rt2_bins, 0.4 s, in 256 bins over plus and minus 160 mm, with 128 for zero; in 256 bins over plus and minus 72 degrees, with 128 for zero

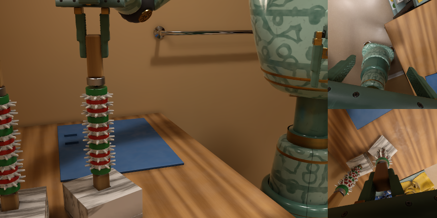R 452 -432 330, 0 0 -100, -37 93 0, 25. L 349 4 282, 0 0 -100, -1 -100 0, 110. Base. Camera 977 -145 393, -92 -28 -28, -29 96 1

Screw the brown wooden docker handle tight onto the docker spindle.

0 129 128 128 128 128 70 220 128 128 128 128 128 128 0 128 128 128
